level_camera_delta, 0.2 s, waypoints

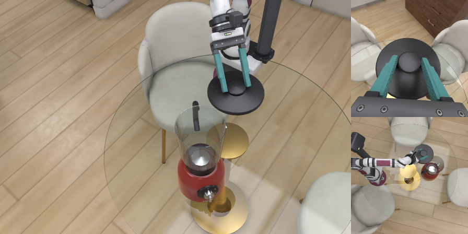R 114 590 534, 17 67 -72, -97 0 -23, 51. Camera 1030, -6 80 60, 100 7 0

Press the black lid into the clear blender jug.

R501500500500500500490
